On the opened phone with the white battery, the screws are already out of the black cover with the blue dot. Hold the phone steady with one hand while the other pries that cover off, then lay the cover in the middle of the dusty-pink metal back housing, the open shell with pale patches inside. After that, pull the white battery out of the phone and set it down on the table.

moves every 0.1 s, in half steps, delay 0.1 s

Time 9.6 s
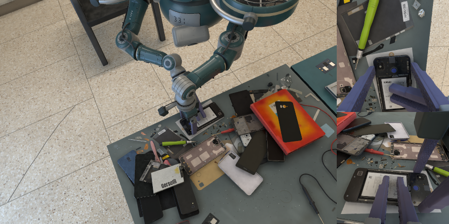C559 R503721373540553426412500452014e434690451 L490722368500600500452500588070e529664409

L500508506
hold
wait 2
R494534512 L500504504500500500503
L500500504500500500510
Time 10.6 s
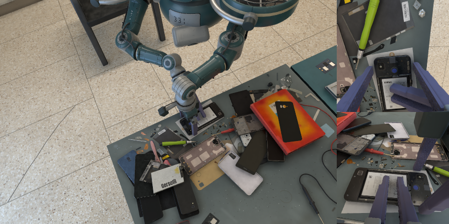C559 R503721373540553426412500452014e434691451 L490722368500600500452500588080e529664409

hold
hold
L500504506
L500506506
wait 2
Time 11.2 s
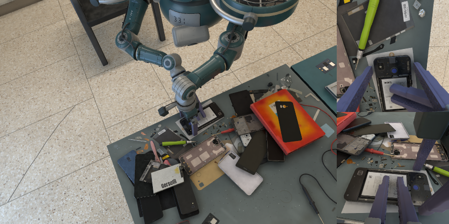C559 R503721373540553426412500452014e434691451 L490722368500600500452500588080e529664409

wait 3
L500502508
L500504510
hold
L500504508
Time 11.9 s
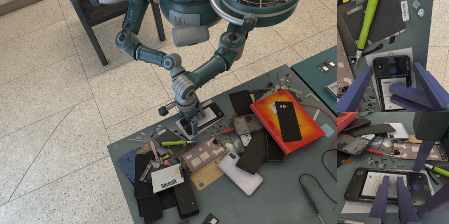C559 R503721373540553426412500452014e434691451 L490722368500600500453500588080e530665408

hold
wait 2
L500502506500500500492
hold
hold
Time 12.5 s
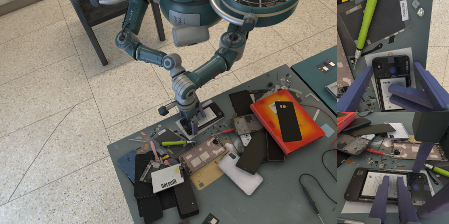C559 R503721373540553426412500452014e434691451 L490723369500600500453500588080e530665408

hold
hold
hold
hold
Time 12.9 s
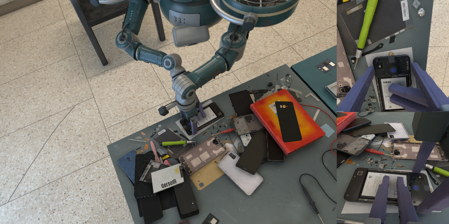C559 R503721373540553426412500452014e434691451 L491722369500600499452501588072e530665408

L500504506
hold
hold
L500506506
L500508506
L500512506
hold
L500514506502500502488
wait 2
